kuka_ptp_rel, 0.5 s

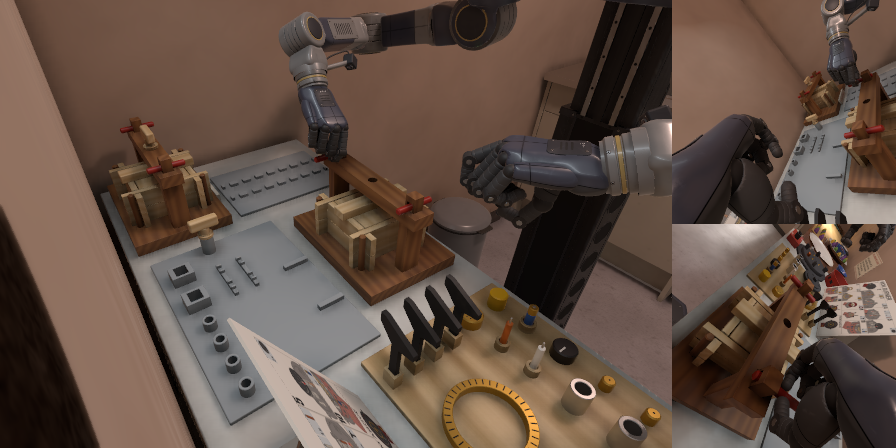R joints 72 77 -83 99 108 -76 -69, 428 -239 157, 15 0 -99, 0 100 0, 1, tips 18 34 107, 19 56 108, 6 43 67, -10 41 60, -22 40 54. L joints 78 65 -74 121 98 -54 -24, 424 132 257, 26 -39 -88, -48 74 -47, 17, tips 17 -25 107, 17 -70 107, 6 -43 74, -10 -40 66, -21 -39 60. Torso joints 585. Base. Camera 808 403 549, -43 -68 -59, -85 53 0

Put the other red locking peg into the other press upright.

R: PTP_REL {A1 0.48, A2 -0.22, A3 -0.13, A4 0.62, A5 -0.19, A6 0.03, A7 0.13}
R: GRIP(0.1)
L: GRIP(17.6)
